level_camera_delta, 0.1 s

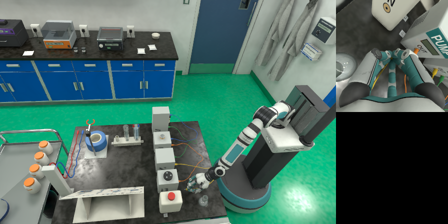R 242 1270 563, -64 75 -17, -2 20 98, 8, tips 0 -11 146, 10 -3 146, 5 8 145, -9 12 145, -11 -4 145. Base. Camera 1330, 5 71 70, 100 -8 0

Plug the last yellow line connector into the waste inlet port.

R497468487500501501492t500503498i496501498m499497498r501498499l503501499 B500500500
